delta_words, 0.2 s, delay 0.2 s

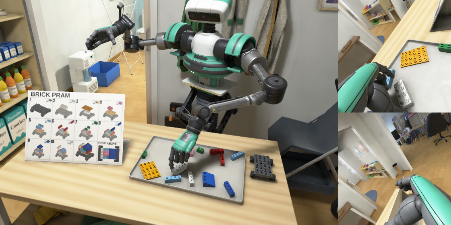R -299 295 1169, 6 34 -94, -100 3 -5, 96, tips 15 -12 123, 21 106 124, 4 106 125, -13 107 122, -28 104 102. L 55 681 824, -1 100 0, 68 0 73, 52, tips 15 -1 124, 15 -92 126, 6 -44 74, -10 -41 66, -22 -39 60. Camera 732, 1 48 88, 100 -2 0

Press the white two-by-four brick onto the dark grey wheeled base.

R right 0 tipaway 0 L right 1 down 22 near 1 close 1t501499500i500500500m500500499r500500499l500500500
